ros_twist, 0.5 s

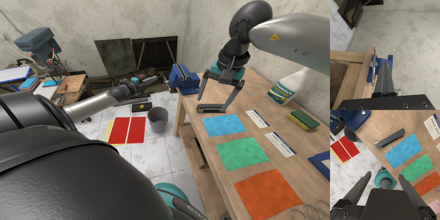R 398 50 970, 0 0 -100, 0 -100 0, 80. L 479 372 901, 98 -15 -14, 16 13 98, 0. Camera 74 42 1259, 53 35 -77, 55 -84 0

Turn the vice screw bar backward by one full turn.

right_twist: {linear: {x: 0.000, y: 0.000, z: 0.000}, angular: {x: 0.00, y: 0.00, z: 0.00}}
right_gripper: {position: 0.080}
left_twist: {linear: {x: 0.031, y: -0.012, z: 0.001}, angular: {x: 0.22, y: -0.28, z: -0.14}}
left_gripper: {position: 0.000}
